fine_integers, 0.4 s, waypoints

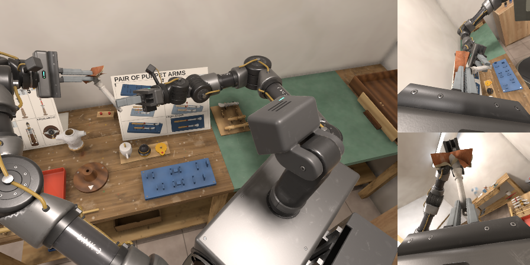R 575 28 453, 22 94 25, 82 -3 -58, 14. L 632 67 544, -29 -88 -38, -50 48 -73, 4. Base. Camera 49 292 1047, 38 -47 -80, -73 -68 5
57466,2823,45275,-12963,-4789,-9794,1362,63179,6738,54444,3915,-22077,13261,375,0,0,0

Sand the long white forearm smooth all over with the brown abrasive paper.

57368,3037,45480,-12971,-4818,-9807,0,62945,6611,54456,3876,-22101,13212,597,9,-3,-6
